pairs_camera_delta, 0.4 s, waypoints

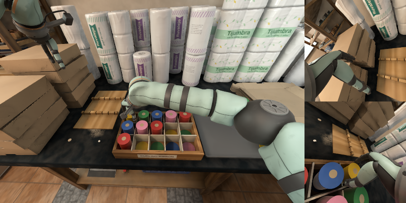R -98 62 513, 5 75 66, -67 -46 58, 49, tips 13 9 105, 18 71 105, 3 71 105. L -335 -139 410, 5 76 65, 72 43 -55, 81, tips 12 10 103, 18 -89 104, 3 -90 105. Base. Head 14 29. Camera 449, -5 -75 -65

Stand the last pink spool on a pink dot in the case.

R: position x=+0 y=-5 z=-4 grip=+9 thumb thumb_x=+0 thumb_y=-6 thumb_z=+0 index index_x=+0 index_y=+4 index_z=+0 middle middle_x=+0 middle_y=+4 middle_z=+0 | L: position x=+1 y=+0 z=+0 rotation rx=+0.1 ry=-0.2 rz=-0.6 thumb thumb_x=+0 thumb_y=+0 thumb_z=+0 index index_x=+0 index_y=+0 index_z=+0 middle middle_x=+0 middle_y=+0 middle_z=+0 | base forward=+0 left=+0 turn_left=+0.0 | head pan=-0.2 tilt=+0.2
